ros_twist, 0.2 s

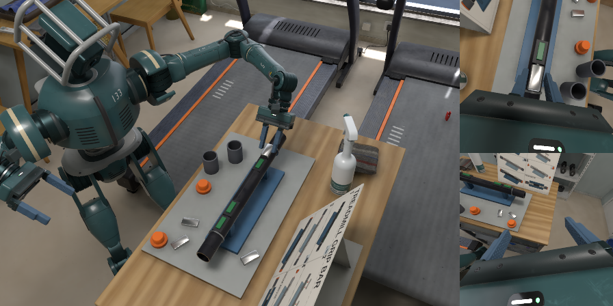R 367 -231 296, 70 46 -55, 68 -66 32, 110. L 434 384 136, 24 -52 -82, -91 -41 0, 32. Base. Camera 1138 -219 1082, -58 38 -72, 60 80 -7

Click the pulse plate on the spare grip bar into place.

right_twist: {linear: {x: 0.000, y: 0.000, z: 0.000}, angular: {x: 0.00, y: 0.00, z: 0.00}}
right_gripper: {position: 0.110}
left_twist: {linear: {x: 0.000, y: -0.001, z: 0.002}, angular: {x: 0.00, y: 0.00, z: 0.00}}
left_gripper: {position: 0.016}
cmd_vel: {linear: {x: 0.000, y: 0.000}, angular: {z: 0.00}}
